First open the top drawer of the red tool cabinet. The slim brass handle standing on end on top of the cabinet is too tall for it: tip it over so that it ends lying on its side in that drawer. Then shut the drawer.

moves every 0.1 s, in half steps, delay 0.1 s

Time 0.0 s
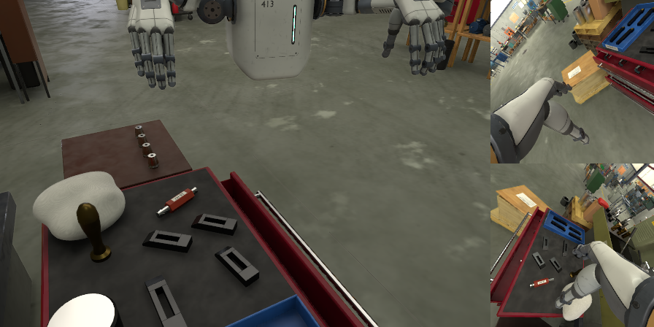C533 R464549412500600499519499402096t515488623i521606624m504606625r487607622l472604602e420505492 L580551426500600500480500598096t515512623i521394624m504394625r487393622l472396602e623531490

hold
R498500500
R492502499498500500500
R482504498496500502500
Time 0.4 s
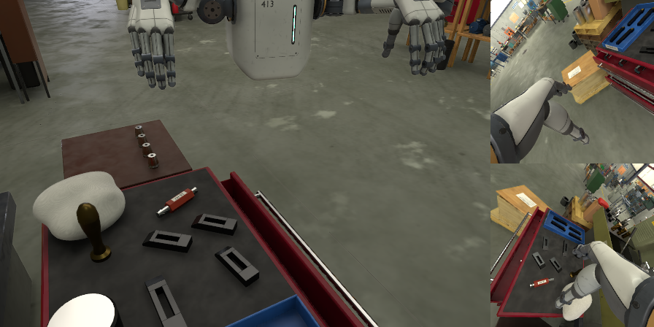C533 R463549412500600499519499402096t515488623i521606624m504606625r487607622l472604602e419505492 L580551426500600500480500598096t515512623i521394624m504394625r487393622l472396602e623531490

R471508498496500502500e483532506
R463514497494500503500e477548507
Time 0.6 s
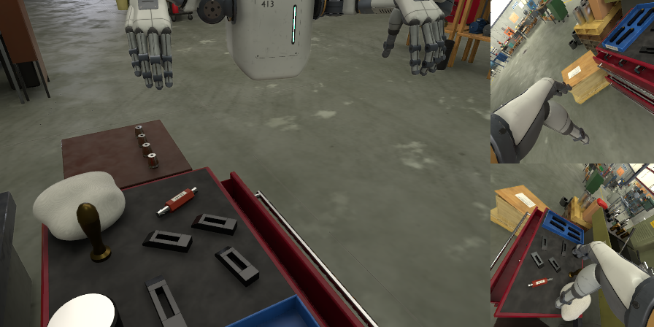C533 R461549412499600498519498402096t515488623i521606624m504606625r487607622l472604602e417509493 L580551426500600500480500598096t515512623i521394624m504394625r487393622l472396602e623530490

R457518493493500505500e475558509
R453526494491500507500e477568509
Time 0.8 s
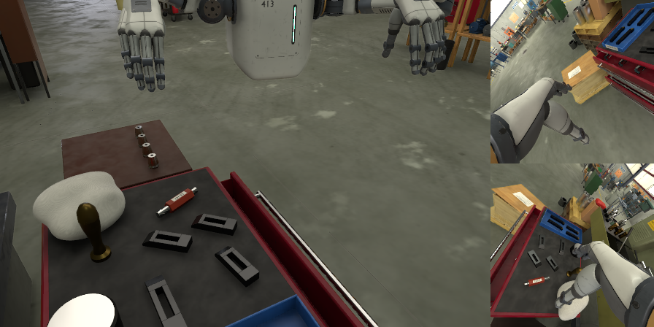C533 R456551411498600495519495402096t515488623i521606624m504606625r487607622l472604602e415515494 L580551426500600500480500598096t515512623i521394624m504394625r487393622l472396602e623530490

R455530494491500507500e479578509
R461534493491500507500
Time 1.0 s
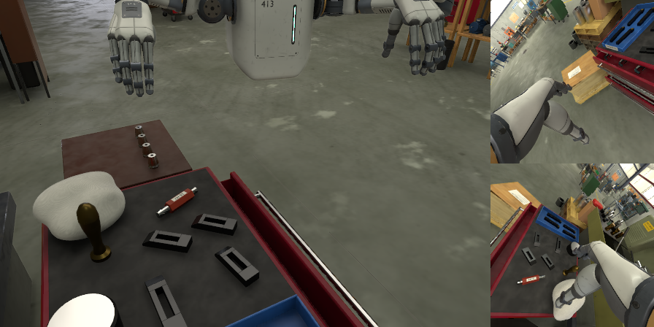C533 R451554410496600491519492402096t515488623i521606624m504606625r487607622l472604602e412524495 L580551426500600500480500598096t515512623i521394624m504394625r487393622l472396602e623531490

R466536490491500507500
R474540489493500507500
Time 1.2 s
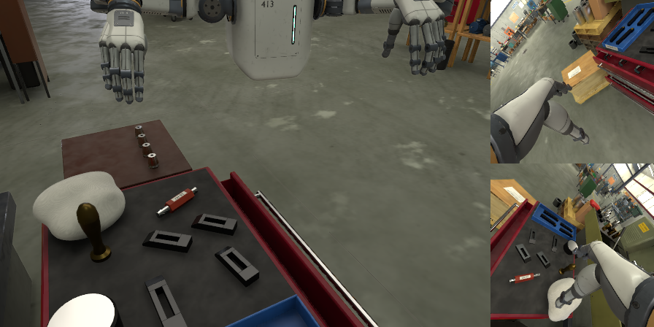C533 R447558409494599488520489403096t515488623i521606624m504606625r487607622l472604602e411534495 L580551426500600500480500598096t515512623i521394624m504394625r487393622l472396602e623531490

R484540488493498505500e509584489
R492536487493498505500e514584486
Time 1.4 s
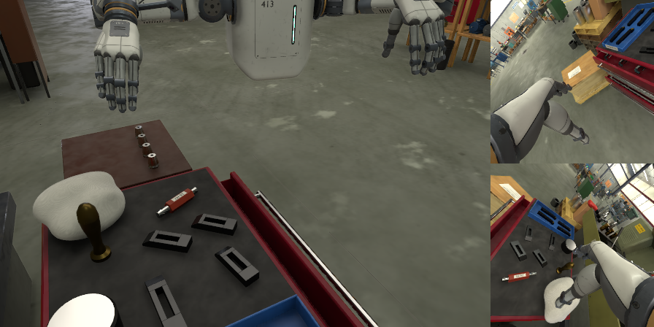C533 R444562408491598485520487403096t515488623i521606624m504606625r487607622l472604602e412543494 L580551426500600500480500598096t515512623i521394624m504394625r487393622l472396602e623530490

R500532486495500505500e518572484
R505528489497500504500e520562485
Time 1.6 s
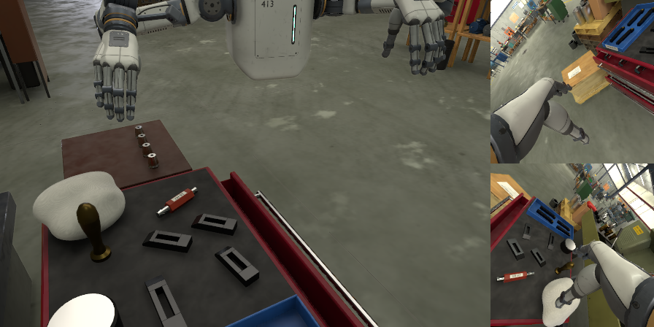C533 R444566406490598482521484403096t515488623i521606624m504606625r487607622l472604602e414551492 L580551426500600500480500598096t515512623i521394624m504394625r487393622l472396602e623531490

R509520491497498504500e520548485
R509514491496498502500e515532490
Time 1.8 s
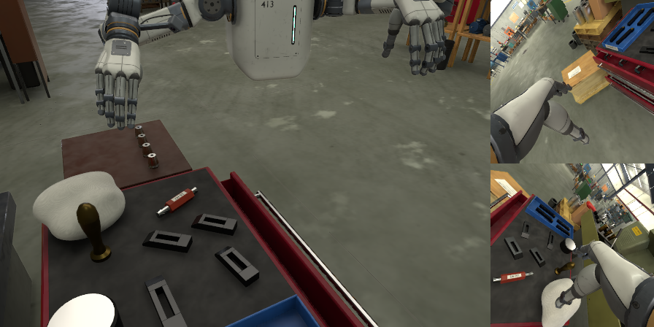C533 R444569405489597481521484404096t515488623i521606624m504606625r487607622l472604602e416557490 L580551426500600500480500598096t515512623i521394624m504394625r487393622l472396602e623530490

R505510493e511522493
R502506498e506512497
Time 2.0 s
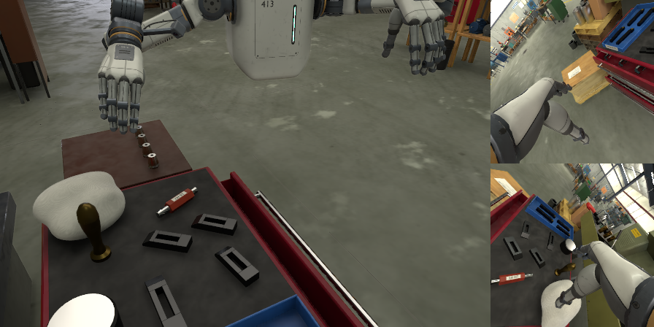C533 R445570404488597479522482404096t515488623i521606624m504606625r487607622l472604602e418559489 L580551426500600500480500598096t515512623i521394624m504394625r487393622l472396602e623531490

Re502504500
hold
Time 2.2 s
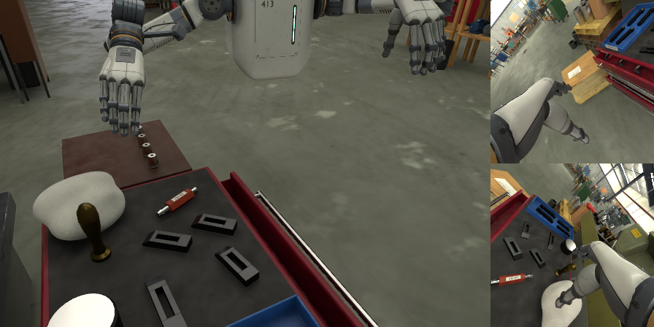C533 R445570404488597479522482404096t515488623i521606624m504606625r487607622l472604602e418560489 L580551426500600500480500598096t515512623i521394624m504394625r487393622l472396602e623530490

hold
L496508501498502500500t500495501i500505501m500506500r500506500l500504502
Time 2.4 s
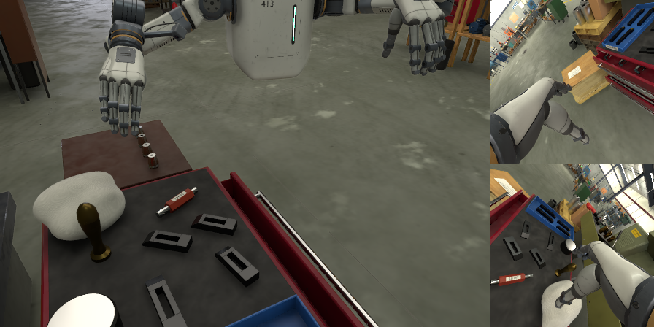C533 R445570404488597479522482404096t515488623i521606624m504606625r487607622l472604602e418560489 L580551426500600500480500598096t515512623i521394624m504394625r487393622l472396602e623530490

L490516501496506502500t500489501i500512501m500512500r500512500l500509505
L480530503493514505500t500488501i500514501m500512500r500512500l500508504
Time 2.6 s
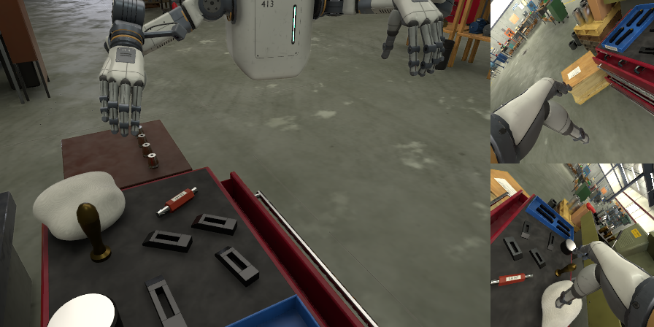C533 R445570404488597479522482404096t515488623i521606624m504606625r487607622l472604602e418560489 L579553426499600499482501598092t515507624i521400626m504400625r488399622l472400604e623532491

L472542502489520505500t500487500i500512500m500512500r500512500l500506503
L462556503487524506500t500488500i500511500m500512500r500512500l501508503
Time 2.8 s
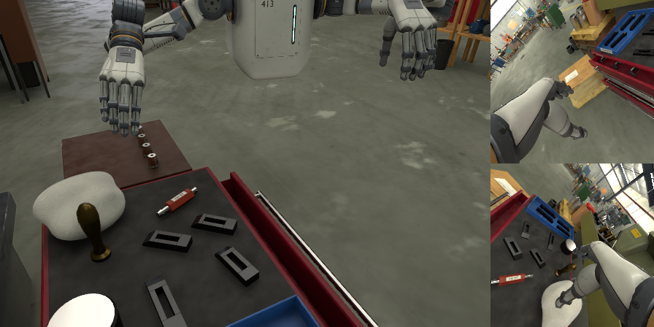C533 R445570404488597479522482404096t515488623i521606624m504606625r487607622l472604602e418560489 L576557426497600495490505599076t515499624i521409626m504407625r488407622l472404607e625535493

L458564503485528508500t500488500i500511500m500512500r500512500l501508503
L454570506483530508500t500487500i500511500m500512500r500512500l501510502
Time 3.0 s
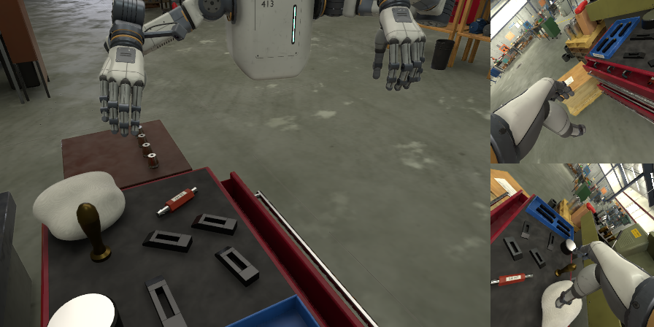C533 R445570404488597479522482404096t515488623i521606624m504606625r487607622l472604602e418560489 L571564426493599490500510599061t515491624i521416626m504415625r488415622l473410609e626540496

L454570506483530508500t500489500i500511500m500512500r500512500l500513500
L454568504483530508500t500490500i500510500m500511500r500511500
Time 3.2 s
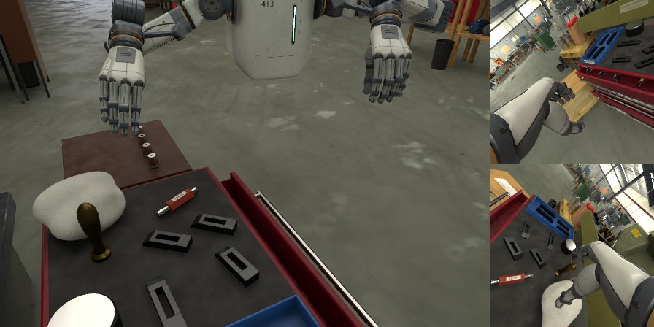C533 R445570404488597479522482404096t515488623i521606624m504606625r487607622l472604602e418560489 L566572427489598484511517598046t515484624i521423626m504422625r488422622l473417610e627544499

L454570504483530510500t500493500i500506500m500505500r500505500l499509499
L456568504483528510500t500498500i500504500m500504500r500503500l500505500
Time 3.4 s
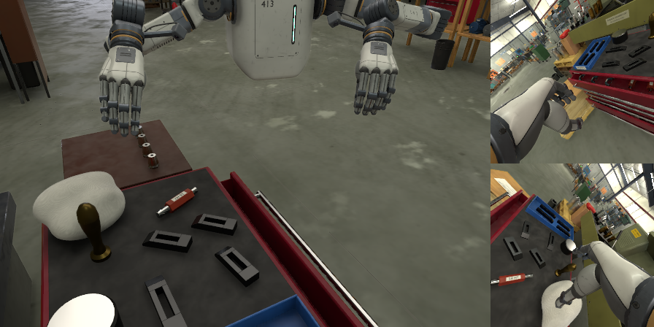C533 R445570404488597479522482404096t515488623i521606624m504606625r487607622l472604602e418560489 L560580427484597480522524595036t515479624i521428626m504428625r488428622l472423609e627549501

L456570504483530508500t500501500i500501500m500501500e498534516
L456570502483530508500t500496499i500504499m500503499l500502500e496534513
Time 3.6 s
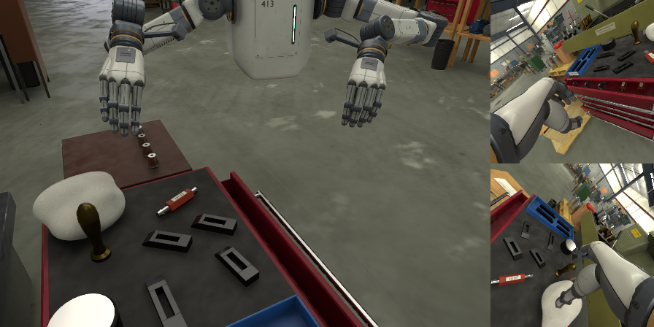C533 R445570404488597479522482404096t515488623i521606624m504606625r487607622l472604602e418560489 L555587427478595476532530590034t515479624i521430626m504429625r488428622l473426609e627553503

L454570502481530510500t500498500i500500499m500501500r500501500e491538509
L454568504481530510500t500495499i500503499m500502499
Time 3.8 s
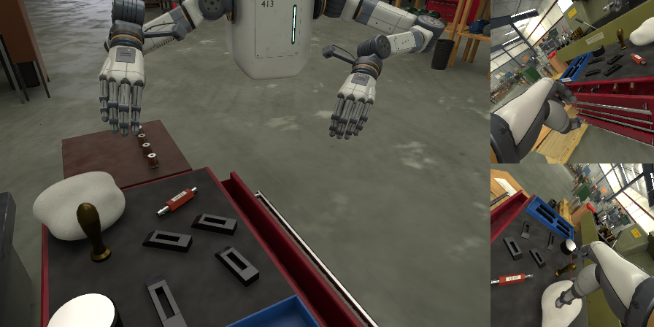C533 R445570404488597479522482404096t515488623i521606624m504606625r487607622l472604602e418560489 L550595427472592473540537584030t515476624i521431625m504430625r488429622l472427609e626557504

L454570504483530508500t500500501i500498500m500499500
L454570502483530508500t500501500
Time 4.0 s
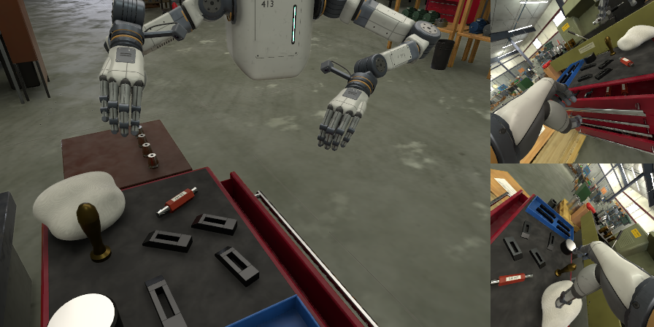C533 R445570404488597479522482404096t515488623i521606624m504606625r487607622l472604602e418560489 L544603428466589470549544576029t515475624i521432625m504431625r488429622l472427609e624561504

L456570502483530510500i500498501
L454570502483530510500
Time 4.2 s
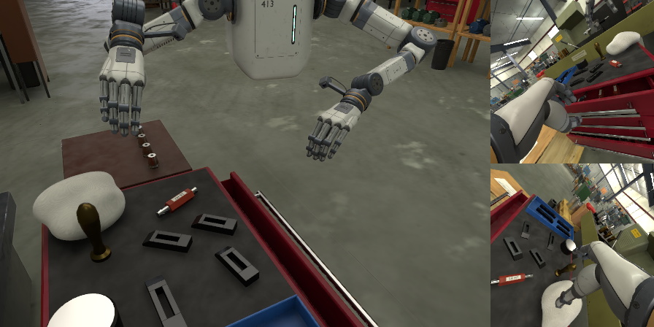C533 R445570404488597479522482404096t515488623i521606624m504606625r487607622l472604602e418560489 L539611428459586469555550566032t515477624i521430625m504430625r488429622l472427609e622564501

L456568500481528508500
L456568500481530508500
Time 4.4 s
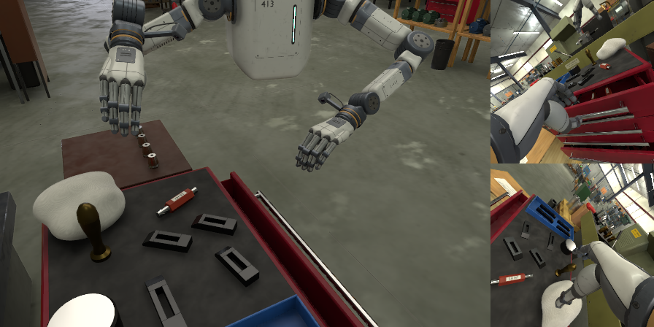C533 R445570404488597479522482404096t515488623i521606624m504606625r487607622l472604602e418560489 L534618428453582468560556556032t515477624i521429626m504429625r488429622l472427609e618567497

L456566502483530508500
L460560501485526508500
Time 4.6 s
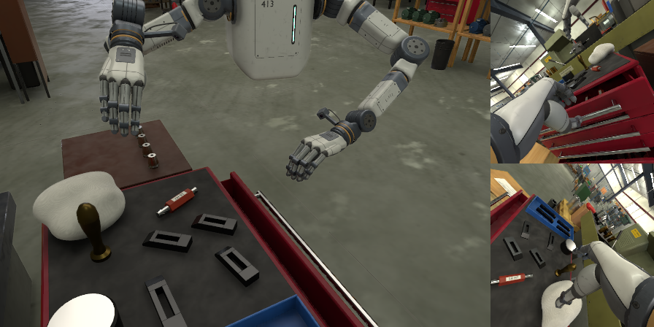C533 R445570404488597479522482404096t515488623i521606624m504606625r487607622l472604602e418560489 L529626429446579469565562545032t515477624i521430626m504429625r488429622l472427609e612569491

L468550502489520507500
L478534501493514505500
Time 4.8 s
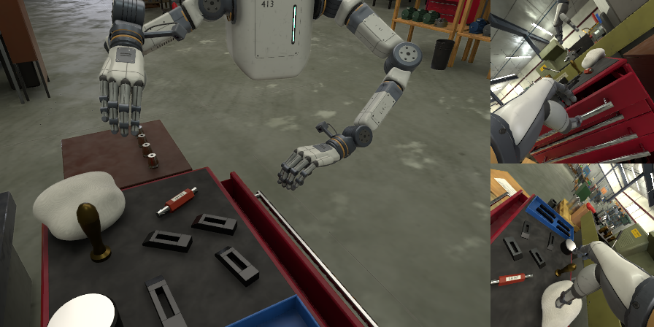C533 R445570404488597479522482404096t515488623i521606624m504606625r487607622l472604602e418560489 L525631429442576470566566537032t515477624i521430626m504429625r488429622l472427609e607572488

L486520500494508503500
L494508501498504500500
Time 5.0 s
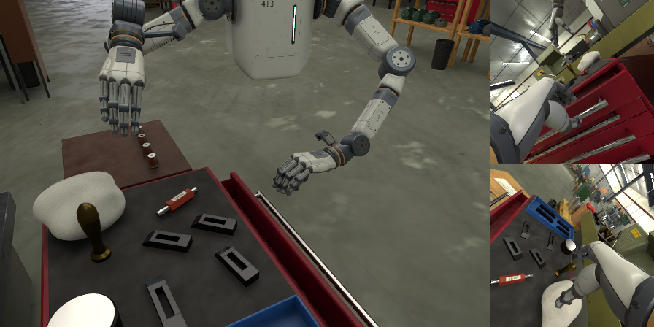C533 R445570404488597479522482404096t515488623i521606624m504606625r487607622l472604602e418560489 L523634429440574470566567533032t515477624i521430626m504429625r488429622l472427609e604573487

hold
hold
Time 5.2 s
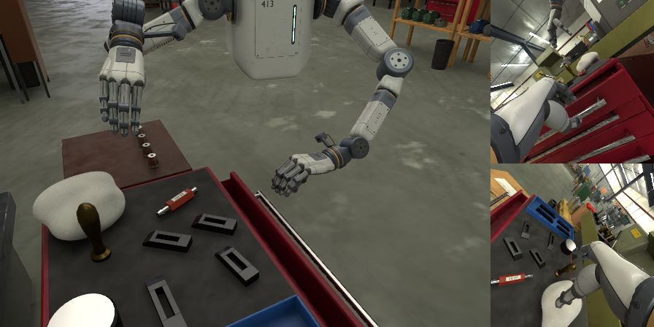C533 R445570404488597479522482404096t515488623i521606624m504606625r487607622l472604602e418560489 L523634429440574471567567532032t515477624i521430626m504429625r488429622l472427609e604573487

hold
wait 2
R502500498500500502500t500511501i500489501m500488500r500488500l500491504 L498506496t500497500i500502500r500502500l500502500
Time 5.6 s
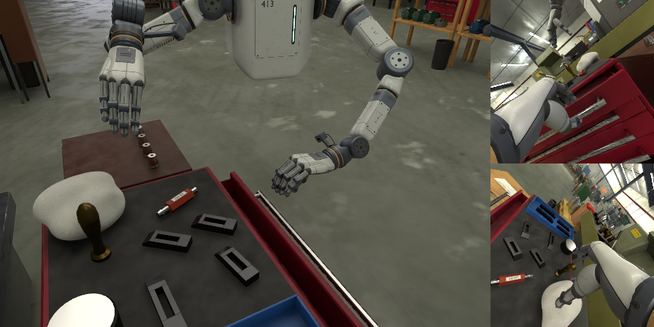C533 R445570404488597479522482404096t515488623i521606624m504606625r487607622l472604602e418560489 L523634429440574471567567532032t515477624i521430626m504429625r488429622l472427609e604573487

R502502498499500504500 L491514495t501490498i500506499m500502500
R499506494499502506500t500513501i500487501m500488500r500489500l500493504 L485526494t500496499i500503499m500501500
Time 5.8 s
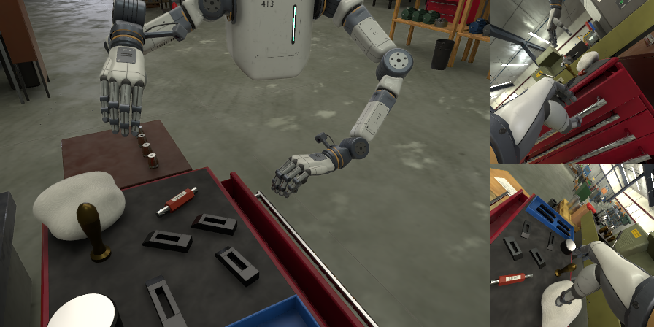C533 R445570403486597479522482404086t515496624i521596626m504597625r488597622l472597606e418559489 L522635429440574471567567532028t515474624i521432625m504430625r488431622l472429609e602574486

R499510492501502508500t500509500i500493500m500494500r500495500l500496502 L481532490t501489498i500506499m500503500
R500514488499502510500t500512501i500494501r500494500l501495503 L478534489t499504501i500498500m500501500
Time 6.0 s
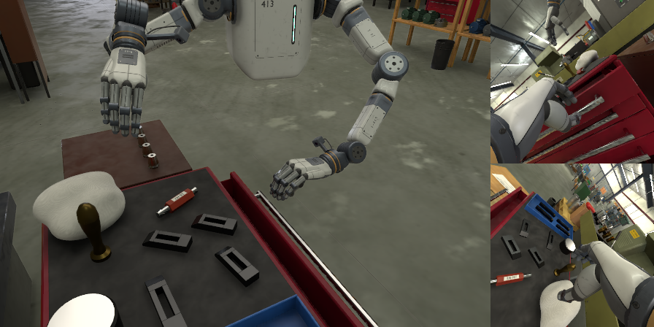C533 R445572403483596479522483404075t515502625i521591626m504593625r488594622l472595607e418559488 L520639428440574471567567532022t516470623i521434625m504431625r488431622l472429609e598576485

R502518486500502514500t500504500i500498500m500496500r500496500l501493502 L479534491
R502520482500502516500t500502500i500497500m500495500r500495500 L483526492i500496501
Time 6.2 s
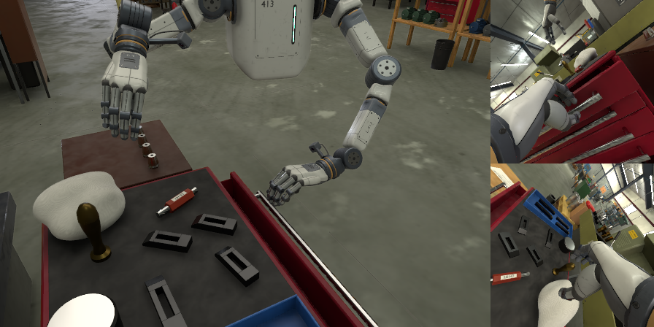C533 R445574401478595479522484404067t515508625i521589626m504591625r488590622l473591609e419559487 L518643427440574471567567532024t515472624i521433625m504432625r488431622l472429609e593579484

R501522480498502518500i500499499 L489516493t500498501i500503501m500504501r500505500l500505500
R501526480499502520500i500502500m500499500 L496508497
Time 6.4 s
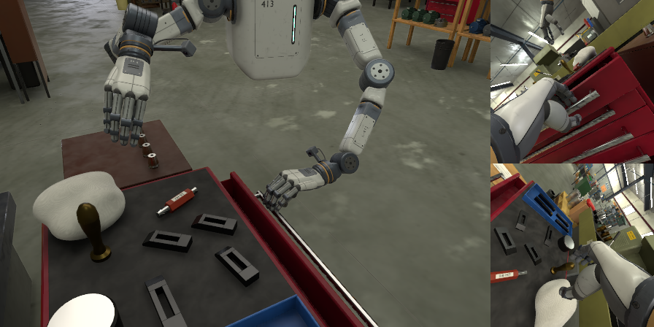C533 R445576399471594479522485404065t515507625i521587626m504588625r488588622l474585610e420560485 L516644426440574471567567532026t515473624i521432626m504432625r488432622l472430609e590580484

R501526478499504522500t501517499i500493500m500496500 Li500506500m500505500r500505500l500505500
R501526476499504522500t500499500i500499500m500499500 L502502500t500495500i500502500m500501500r500500499l500505500
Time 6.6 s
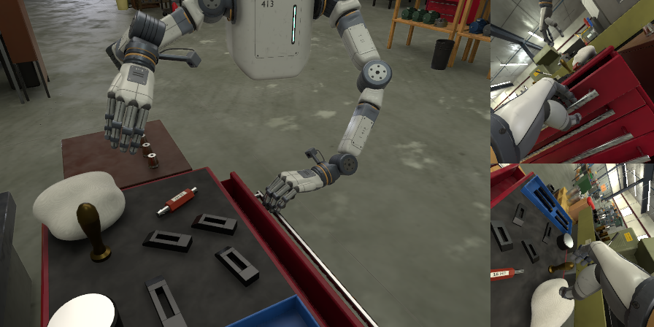C533 R445579396463591480522487403063t515510625i521588626m504587625r488587622l474585610e422562482 L516644426439574471567567532020t515470625i521435626m504435626r488435622l472434609e590580484

R501526478501502520500t500510499i500493499m500496499 Lt500495500r500499500l500505500
R501526478501502520500t499492500i500502500m500501500l499505499 Lt500495500l501505500
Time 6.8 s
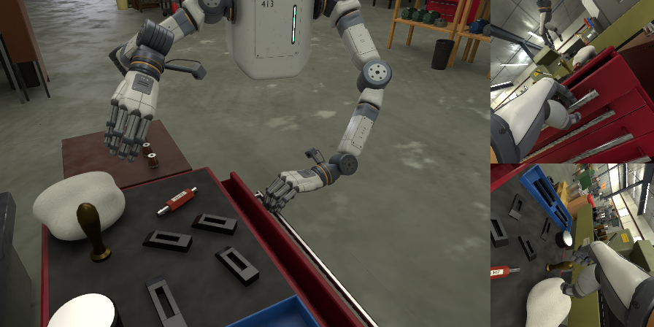C533 R445581394456588480522489403057t515513625i521584626m504585625r488587622l474585610e425564480 L516645426440574471567567532017t515467625i521435626m504435626r488434621l472437609e590580484

R501526478499504522500i500502500 Lt500495500i500501499l501505500
R503528477499504522500 Lt500495500l500505500
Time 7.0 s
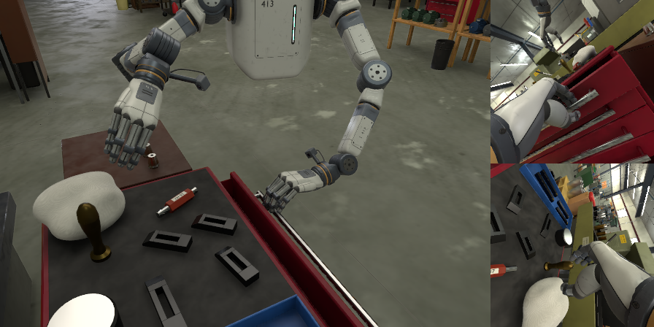C533 R444584391449584481521491403060t515511625i521585626m504586625r488587622l473587610e427565477 L516645426440574471567567532015t515465625i521435626m504434626r488434622l473440609e590580484

R503526477499502522500 Lt500495500m500501499l500505500
R501526480499502520500 L509502505t500495500l500505500
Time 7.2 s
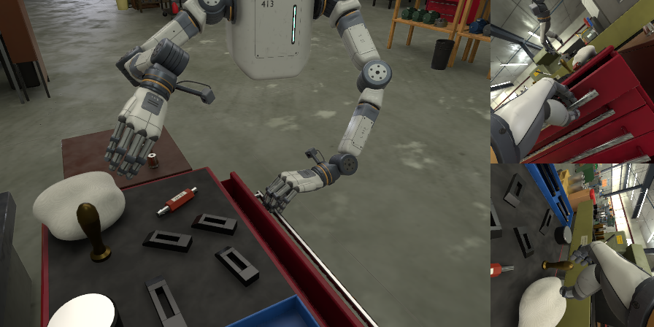C533 R444587389441579481521492403063t515508625i521586626m504586625r488587622l473589609e430567475 L516645426440574471567567532013t515462625i521434626m504434626r488433622l472443609e590580484

R501526478499502520500 L519502510t500492497i500506499m500504499r500502499l500496500
R501526478499502522500 L536502516t502477489i499516495m500510496r500505498
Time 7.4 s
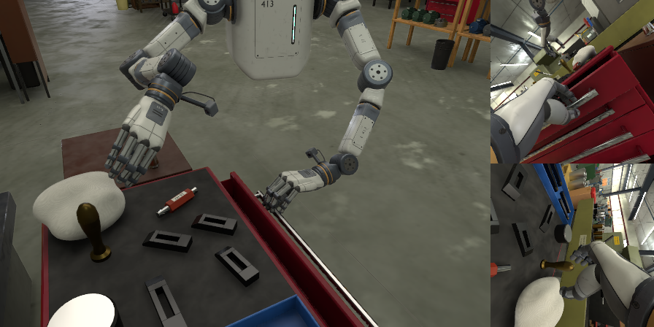C533 R444590386435574481520493402063t515508625i521586626m504586625r488587622l473589609e433569473 L518645427440574471567567532013t515460625i521432626m504432626r487432622l472445609e591580485

R503526477499502522500 L554500525t505465479i499526490m501516494r501508497
R503528477499502522500 L577500537t506462476i499528488m501518493
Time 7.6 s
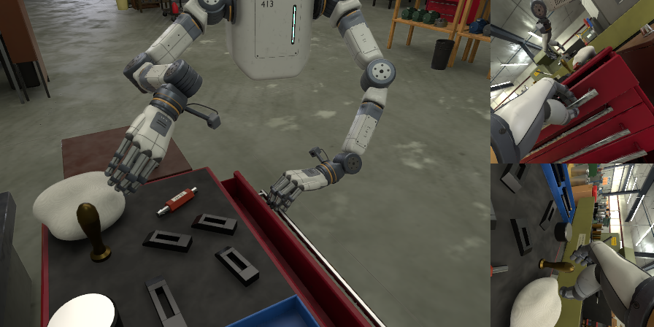C533 R444592384429568482520495402063t515508625i521586626m504586625r488587622l473589609e436570471 L522645429440574471567567532010t515458623i521433626m504433626r487433622l472439609e595579487

R501526478499502520500 L590500543t506463477l500502500
R501526480499504520500 L599500548i497527489m500517493
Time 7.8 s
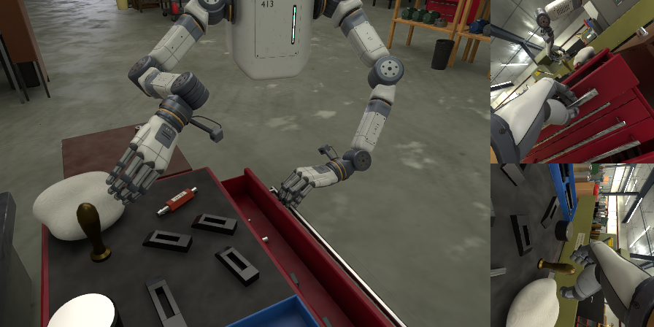C533 R444595381424562483519496402063t515508625i521586626m504586625r488587622l473589609e439572470 L532645433440574471567567532009t517458624i526434626m505434626r488433621l472439609e602578490

R501526480499504520500 L601500552500500500500
R501526480499502520500 L604502553l500499500
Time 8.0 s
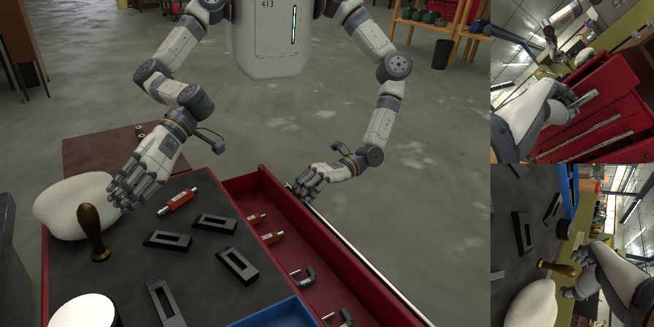C533 R444598379419556484518497402063t515508625i521586626m504586625r488587622l473589609e443573468 L542645438440574471567567532009t516458624i523434626m504434626r488433621l472441609e609576495

R501524480501502520500 L605500549
R500522482500502518500 L603500547e542476533
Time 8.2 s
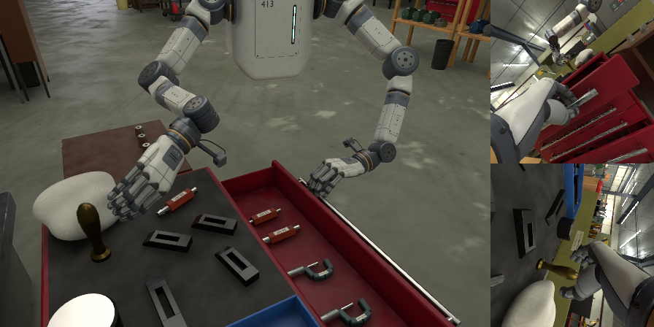C533 R444601376414549485517499401063t515508625i521586626m504586625r488587622l473589609e446574466 L553645444440574471567567532009t516458623i522434626m504434626r488433621l472440609e614574499

R500520484500502516500 L597500546e534478528
R500516488500502512500 L583500538
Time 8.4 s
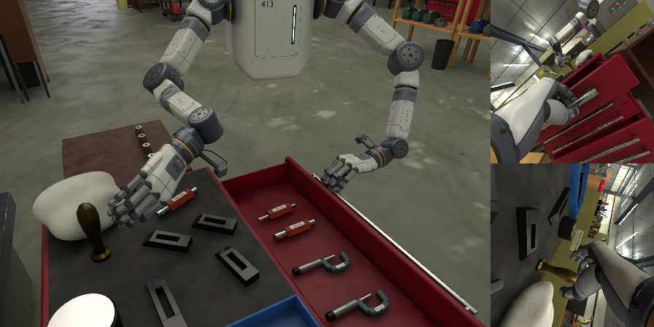C533 R443603374411544486516500401063t515508625i521586626m504586625r488587622l473589609e449574464 L563645448440574471567567532009t516458623i522434626m504434626r488433621l472440609e618571502

R503510490499500508500 L566502530
R501508494499500506500 L545500520
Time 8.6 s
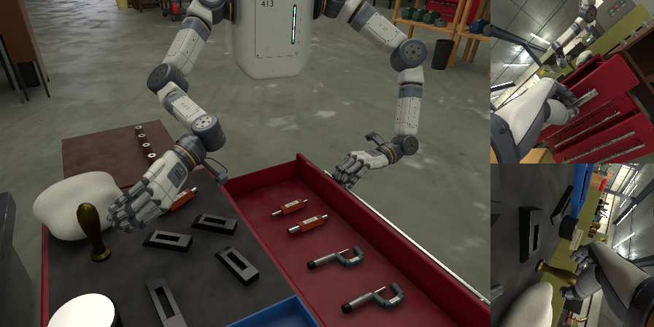C533 R444604373410541486516500401063t515508625i521586626m504586625r488587622l473589609e451575463 L569645452440574471567567532009t516458623i522434626m504434626r488433621l472439609e620570505

R499506496 L528500513
R500502498500500502500 L515500506
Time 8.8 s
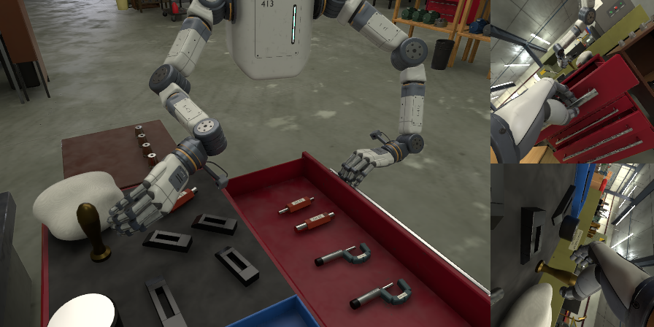C533 R443604373409539486515500401063t515508625i521586626m504586625r488587622l473589609e452575463 L572645453440574471567567532009t516458623i522434626m504434626r488433621l472439609e620570506

hold
hold
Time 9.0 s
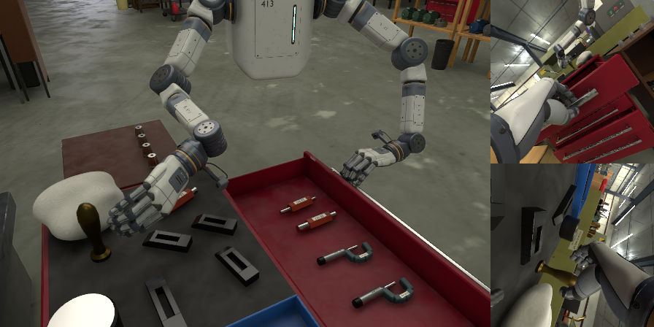C533 R443604373409539486515500401063t515508625i521586626m504586625r488587622l473589609e452575463 L573645453440574471567567532009t516458623i522434626m504434626r488433621l472439609e620570506

hold
R494502499t500504500i500496500m500495500r500495500l500497500
R483506496l500497500
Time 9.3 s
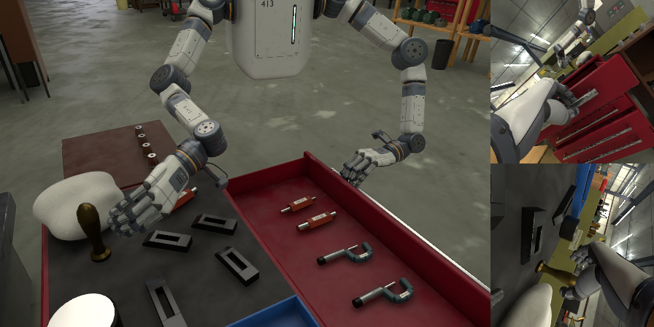C533 R443604373409539486515500401062t515509625i521586626m504585625r488586622l473588610e452575463 L573645453440574471567567532009t516458623i522434626m504434626r488433621l472439609e620570506

R471510494t500504500i500495500m500495500r500495500l500498500
R463514491t500504500i500496500m500497500r500496500l499502499
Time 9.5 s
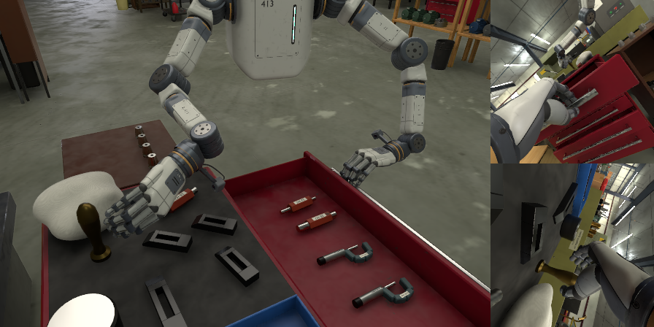C533 R440606372409539486515500401056t515511625i521582626m504582625r488583622l474583611e452574463 L573645453440574471567567532009t516458623i522434626m504434626r488433621l472439609e620570506

R458516489t501508499i500496499l499499498
R458512489t500503500i500496500m500495500r500496500l499504498
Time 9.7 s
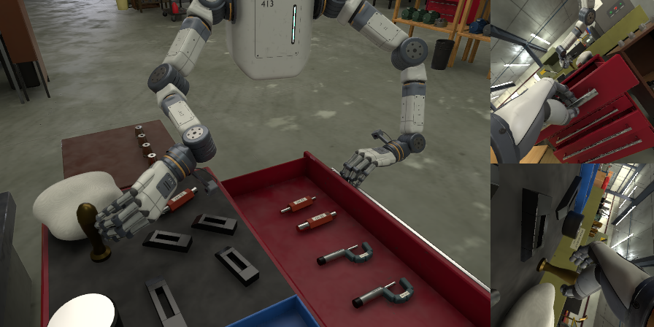C533 R435607371409539486515500401051t515514624i521580625m504580625r488580622l473583611e451574463 L573645453440574471567567532009t516458623i522434626m504434626r488433621l472439609e620570506

R467510492t500504500i500495500m500495500r500495500
R479506497t500503500i500495500m500495500r500495500l499499499
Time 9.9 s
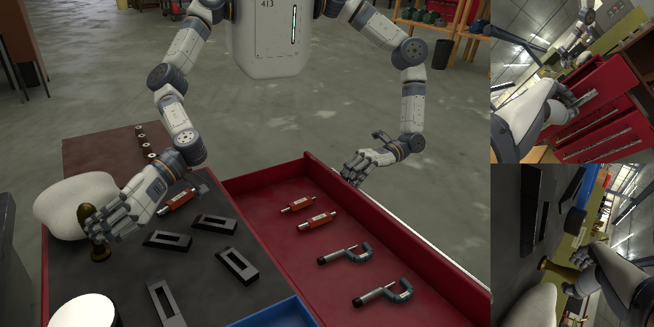C533 R432609370409539486515500401046t515517624i521577625m504577625r488578622l473585609e450574463 L573645453440574471567567532009t516458623i522434626m504434626r488433621l472439609e620570506

R492504499t500504500i500495500m500495500r500495500l500495500
Rt500504500i500495500m500495500r500495500
